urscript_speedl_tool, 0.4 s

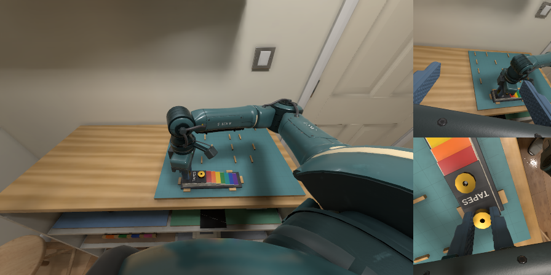R -66 395 285, -1 100 1, -15 1 -99, 22. L -276 45 117, 25 41 88, 97 -3 -26, 110. Base. Head -31 40. Camera 467, 0 64 77, 100 0 0

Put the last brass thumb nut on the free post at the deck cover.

speedl(in_tool([0.000, 0.000, 0.012, 0.00, 0.00, 0.00]), a=5) # right
rq_move(234) # right
speedl(in_tool([0.000, 0.000, 0.000, 0.00, 0.00, 0.00]), a=5) # left
rq_move(0) # left
set_base([0.000, 0.000, 0.000])
set_head([0.00, 0.00])
